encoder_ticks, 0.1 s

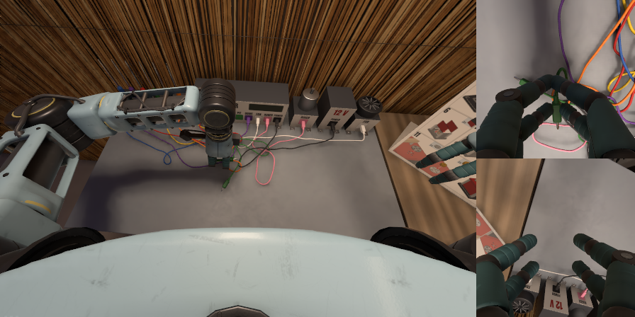R joints 69 122 -57 135 108 -93 -91, 260 -423 213, 0 0 -100, -30 96 0, 40, tips 18 -28 131, 19 28 131, -19 28 131, -19 -29 131. L joints 73 28 -83 119 76 -100 -93, 347 51 85, 1 7 -100, 100 -4 0, 0, tips 19 0 131, 19 -8 133, -19 -9 130, -19 12 130. Torso joints 713. Base. Head 0 63. Camera 115 -2 542, 45 0 -89, 0 -100 0
2833,3435,1403,3580,3282,994,1015,40,18,-28,131,19,28,131,-19,28,131,-19,-29,131,2876,2366,1103,3406,2909,909,995,0,19,0,131,19,-8,133,-19,-9,130,-19,12,130,713,0,0,2048,2047,2766

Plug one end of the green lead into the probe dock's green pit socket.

2833,3435,1403,3581,3281,993,1015,40,18,-28,131,19,28,131,-19,28,131,-19,-29,131,2856,2493,1144,3406,2922,920,1114,0,19,-24,111,19,32,98,-19,27,103,-19,-24,104,713,0,0,2048,2047,2765
